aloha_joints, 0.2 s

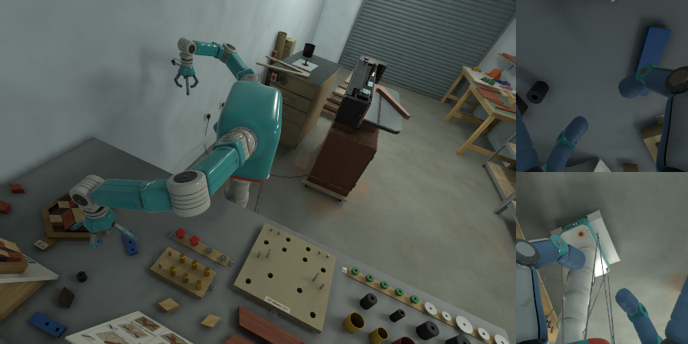R joints 75 77 -51 117 -77 101 37, 392 -309 241, 1 0 -100, -93 -37 -1, 40, tips 0 -27 112, 97 0 108, 0 27 111, -96 0 108. L joints 67 98 -83 95 -78 70 -80, 392 564 101, 1 1 -100, 2 -100 -1, 41, tips 0 27 111, 96 0 108, 0 -27 112, -96 0 108. Torso joints 474. Base. Camera 0 1001 893, -6 -75 -66, -98 -9 19
[1.174, 1.714, -1.451, 1.652, -1.360, 1.224, -1.392, 0.32, 0.000, 0.027, 0.111, 0.096, 0.000, 0.108, 0.000, -0.027, 0.112, -0.096, 0.000, 0.108, 1.303, 1.347, -0.890, 2.039, -1.336, 1.764, 0.639, 0.32, 0.000, -0.027, 0.112, 0.097, 0.000, 0.108, 0.000, 0.027, 0.111, -0.096, 0.000, 0.108, 0.474, 0.000, 0.000, 0.000]

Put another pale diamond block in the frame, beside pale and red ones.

[1.100, 1.867, -1.464, 1.730, -1.316, 1.163, -1.595, 0.32, 0.000, 0.026, 0.111, 0.097, 0.000, 0.108, 0.000, -0.026, 0.112, -0.097, 0.000, 0.108, 1.303, 1.347, -0.891, 2.040, -1.336, 1.763, 0.640, 0.32, 0.000, -0.028, 0.112, 0.096, 0.000, 0.108, 0.000, 0.027, 0.111, -0.096, 0.000, 0.109, 0.474, 0.000, 0.000, -0.001]
